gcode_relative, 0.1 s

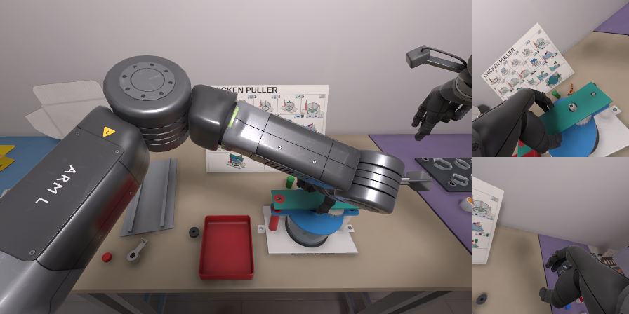R 517 -395 284, 4 -3 -100, 86 -50 5, 40, tips 15 20 124, 24 74 126, 6 74 125, -10 40 66, -21 39 59. L 399 -164 151, 5 0 -100, -99 -11 -5, 50, tips 15 -15 124, 24 -80 125, 6 -80 125, -10 -43 56, -22 -42 51. Base. Camera 86 3 546, 75 7 -66, 8 -100 0

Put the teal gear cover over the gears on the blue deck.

T1 G91 G1 X0.0 Y0.0 Z0.0 A0.0 B0.0 C0.0 S39.8
T2 G91 G1 X-0.1 Y-0.1 Z-2.0 A0.0 B0.0 C0.0 S34.8
